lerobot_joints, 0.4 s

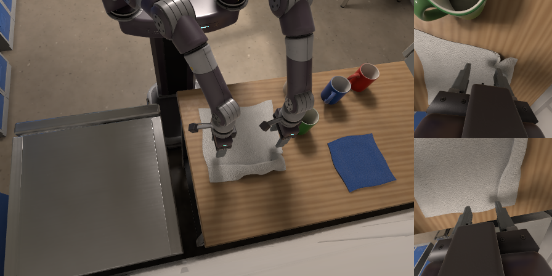R joints -26 65 4 60 -2 48 -63, 559 52 105, 7 0 -100, 100 1 7, 55. L joints 9 56 5 79 0 36 81, 560 270 103, 7 1 -100, 100 0 7, 55. Torso joints 806. Camera 875 -118 987, -37 14 -92, 20 98 7
{"right_j1.pos": -26.3, "right_j2.pos": 64.9, "right_j3.pos": 4.3, "right_j4.pos": 59.5, "right_j5.pos": -2.0, "right_j6.pos": 47.7, "right_j7.pos": -62.9, "right_grip.pos": 58, "left_j1.pos": 9.2, "left_j2.pos": 56.4, "left_j3.pos": 4.8, "left_j4.pos": 79.0, "left_j5.pos": 0.2, "left_j6.pos": 35.8, "left_j7.pos": 80.6, "left_grip.pos": 58, "t1.pos": 806.4}

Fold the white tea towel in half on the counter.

{"right_j1.pos": -26.4, "right_j2.pos": 59.3, "right_j3.pos": 10.2, "right_j4.pos": 66.3, "right_j5.pos": -17.0, "right_j6.pos": 27.4, "right_j7.pos": -49.8, "right_grip.pos": 37, "left_j1.pos": 9.4, "left_j2.pos": 55.1, "left_j3.pos": 7.5, "left_j4.pos": 80.6, "left_j5.pos": 6.6, "left_j6.pos": 19.6, "left_j7.pos": 74.8, "left_grip.pos": 35, "t1.pos": 806.4}
